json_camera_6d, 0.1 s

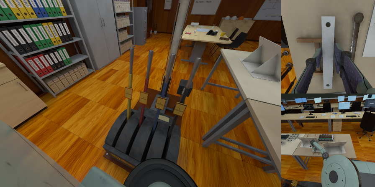R 714 331 349, 0 73 69, 91 28 -30, 29. Base. Camera 513, 0 -73 -68
{"arm": {"position": [0.714, 0.331, 0.349], "rotation": [0.411, -0.625, 0.664, 0.912, 0.283, -0.298], "gripper": 0.029}, "base": [0.000, 0.000, 0.000]}

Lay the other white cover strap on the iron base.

{"arm": {"position": [0.714, 0.331, 0.349], "rotation": [0.411, -0.625, 0.664, 0.912, 0.283, -0.299], "gripper": 0.015}, "base": [0.000, 0.000, 0.000]}
